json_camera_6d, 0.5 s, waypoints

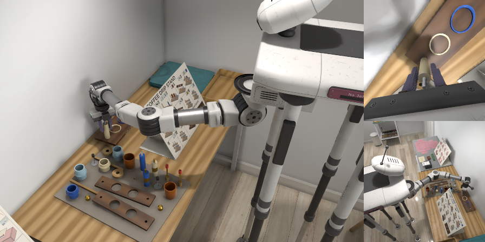R -360 33 1588, -1 77 64, 86 -32 40, 33. Base. Camera 1126, 1 -77 -64
{"arm": {"position": [-0.360, 0.033, 1.588], "rotation": [-0.507, -0.555, 0.659, 0.862, -0.316, 0.397], "gripper": 0.033}, "base": [0.000, 0.000, 0.000]}

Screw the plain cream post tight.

{"arm": {"position": [-0.360, 0.033, 1.588], "rotation": [-0.456, -0.572, 0.682, 0.890, -0.283, 0.358], "gripper": 0.000}, "base": [0.000, 0.000, 0.000]}
